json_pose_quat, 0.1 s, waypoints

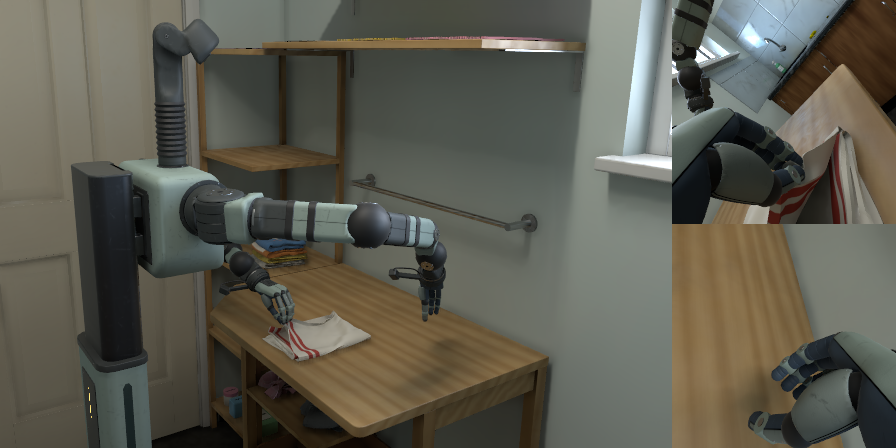R 572 -290 115, -2 -2 -100, 74 67 -3, 32, tips 13 17 104, 18 62 105, 3 62 105, -11 62 102. L 308 -40 68, 10 -47 -88, -20 86 -48, 0, tips 13 -38 102, 17 -48 105, 4 -47 104, -11 -44 102. Base. Camera -467 -1392 726, 55 80 -25, 82 -57 1
{"right": {"position": [0.572, -0.290, 0.115], "rotation": [0.003, -0.405, -0.914, 0.013], "gripper": 0.032, "thumb": [0.013, 0.017, 0.104], "index": [0.018, 0.062, 0.105], "middle": [0.003, 0.062, 0.105], "ring": [-0.011, 0.062, 0.102]}, "left": {"position": [0.308, -0.040, 0.068], "rotation": [0.024, -0.109, 0.963, -0.246], "gripper": 0.000, "thumb": [0.013, -0.038, 0.102], "index": [0.017, -0.048, 0.105], "middle": [0.004, -0.047, 0.104], "ring": [-0.011, -0.044, 0.102]}, "base": [0.000, 0.000, 0.000]}

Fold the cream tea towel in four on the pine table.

{"right": {"position": [0.571, -0.290, 0.115], "middle": [0.003, 0.063, 0.105], "ring": [-0.011, 0.063, 0.102]}, "left": {"position": [0.305, -0.035, 0.062], "rotation": [0.023, -0.099, 0.960, -0.262], "thumb": [0.015, -0.051, 0.096], "index": [0.017, -0.037, 0.101], "middle": [0.004, -0.044, 0.103]}}
